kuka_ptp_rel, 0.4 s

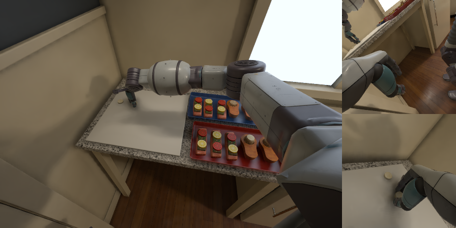R joints 82 33 -90 82 43 -58 63, 832 -116 933, 1 -1 -100, 100 0 1, 24, tips 21 34 153, 30 75 155, 6 80 154. L joints -29 29 8 130 61 -65 -56, 271 244 787, 5 -7 -100, -49 87 -8, 35, tips 22 -30 153, 30 -85 155, 6 -86 154. Torso joints 560. Base. Head -25 46. Camera 113 -34 1541, 63 -29 -72, -42 -91 0

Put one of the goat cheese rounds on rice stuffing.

R: PTP_REL {A1 0.55, A2 0.24, A3 0.35, A4 0.50, A5 0.57, A6 -0.67, A7 -0.39}
R: GRIP(8.6)
R: SET_index({index_x 0.1, index_y -1.3, index_z -0.5})
L: GRIP(34.7)
